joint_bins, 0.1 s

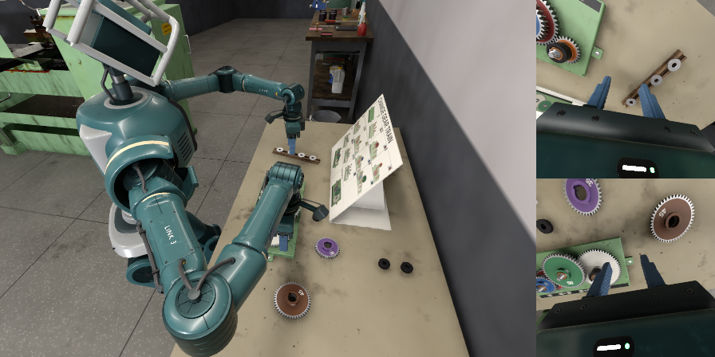R joints 109 86 -109 133 -89 89 79, 310 -330 111, 0 0 -100, -52 -85 0, 50. L joints 87 17 -86 79 -93 92 42, 512 47 105, 0 -1 -100, 34 94 -1, 50. Torso joints 392. Base. Camera 127 -709 687, 26 70 -66, 93 -38 -3

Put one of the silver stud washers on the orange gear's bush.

128 128 128 128 128 128 128 117 127 133 127 124 127 126 91 117 128 128 128 128
